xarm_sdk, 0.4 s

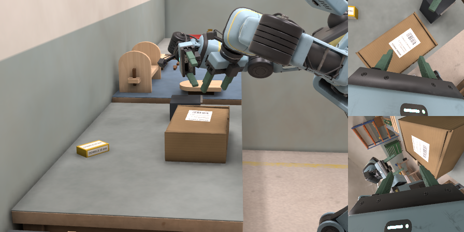R 585 14 201, -49 80 -34, 6 -36 -93, 70. L 484 151 193, 43 -30 -85, -62 -78 -4, 68. Base. Camera 138 1662 548, 29 -92 -28, -95 -30 -1
right.set_servo_cartesian([585.0, 14.0, 200.9, -110.1, 7.3, 29.0])
right.set_gripper_position(541)
left.set_servo_cartesian([484.5, 151.5, 192.9, -177.3, -31.7, -39.8])
left.set_gripper_position(523)
base.move(0.0, 0.0, 0.0)

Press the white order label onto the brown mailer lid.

right.set_servo_cartesian([585.0, 14.2, 200.9, -110.1, 7.3, 29.0])
left.set_servo_cartesian([475.1, 160.8, 205.3, -177.4, -31.5, -39.7])
left.set_gripper_position(546)
base.move(0.1, 0.0, 0.0)
